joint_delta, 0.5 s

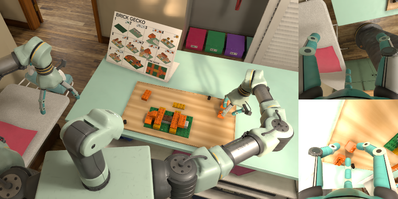R joints 78 73 -81 71 -113 100 77, 470 -556 60, 7 18 -98, 35 92 19, 48, tips 0 -32 147, 28 16 147, -28 15 147. L joints 108 45 -89 109 -116 122 -67, 451 218 235, 0 0 -100, 0 -100 0, 142, tips 0 82 147, 71 -41 147, -71 -41 147. Torso joints 371. Base. Camera -209 -106 970, 65 -6 -76, -7 -100 2

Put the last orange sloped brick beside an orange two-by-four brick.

R457485512504515445574499t500502500i498498500m502499500 B500500500
